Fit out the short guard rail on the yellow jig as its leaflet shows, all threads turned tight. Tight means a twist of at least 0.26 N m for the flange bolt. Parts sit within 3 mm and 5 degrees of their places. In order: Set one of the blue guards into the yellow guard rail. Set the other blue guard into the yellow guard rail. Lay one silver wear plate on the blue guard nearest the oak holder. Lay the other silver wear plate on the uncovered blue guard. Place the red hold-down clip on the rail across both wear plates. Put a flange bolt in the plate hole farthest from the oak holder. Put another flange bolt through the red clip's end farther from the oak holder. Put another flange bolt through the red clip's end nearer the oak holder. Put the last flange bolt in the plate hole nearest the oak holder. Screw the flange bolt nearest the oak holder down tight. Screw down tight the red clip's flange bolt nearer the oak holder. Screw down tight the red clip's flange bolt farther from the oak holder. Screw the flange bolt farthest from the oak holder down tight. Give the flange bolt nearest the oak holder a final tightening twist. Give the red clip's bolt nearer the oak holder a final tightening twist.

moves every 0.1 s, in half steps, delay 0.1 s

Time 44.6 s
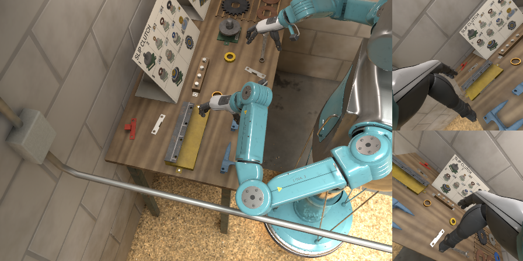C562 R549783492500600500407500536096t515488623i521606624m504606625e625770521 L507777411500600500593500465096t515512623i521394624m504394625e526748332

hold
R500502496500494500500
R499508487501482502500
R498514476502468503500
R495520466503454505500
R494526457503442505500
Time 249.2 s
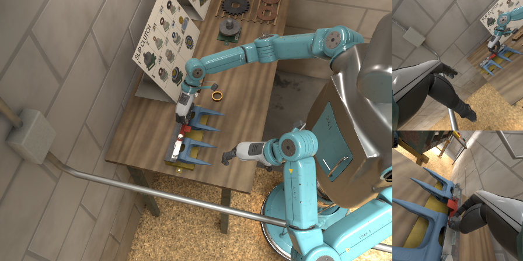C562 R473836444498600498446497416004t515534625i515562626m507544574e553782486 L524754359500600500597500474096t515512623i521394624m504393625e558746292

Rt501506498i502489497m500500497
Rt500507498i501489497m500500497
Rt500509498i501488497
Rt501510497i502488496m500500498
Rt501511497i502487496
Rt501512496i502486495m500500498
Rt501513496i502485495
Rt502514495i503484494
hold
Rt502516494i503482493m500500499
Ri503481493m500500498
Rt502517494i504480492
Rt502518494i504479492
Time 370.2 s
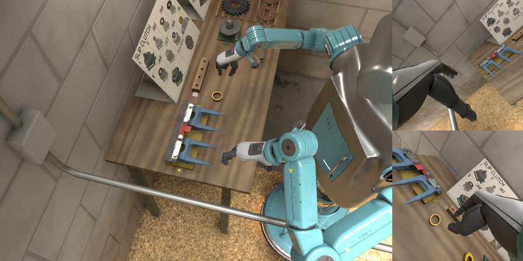C562 R514817485500600500400500509013t515528625i514569629m506544574e605792502 L523754359500600500597500474096t515512623i521394624m504393625e558746292

hold
hold
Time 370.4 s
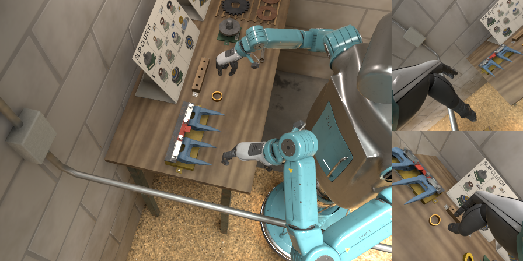C562 R514817485500600501400500509013t515528625i514569629m506544574e605792502 L523754359500600500597500474096t515512623i521394624m504393625e558746292

hold
hold
hold
hold
hold
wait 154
done
